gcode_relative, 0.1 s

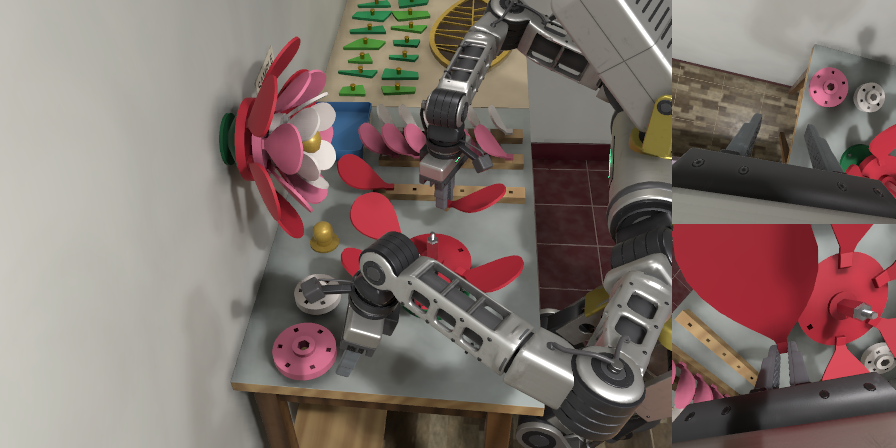R 391 -4 153, 1 0 -100, 30 95 0, 13. L 459 412 212, 34 4 -94, 13 -99 0, 60. Base. Camera 209 1012 1086, 27 -67 -69, -95 -28 -10

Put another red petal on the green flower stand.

T1 G91 G1 X-7.8 Y13.5 Z4.0 A-0.1 B-0.1 C10.5 S9.5
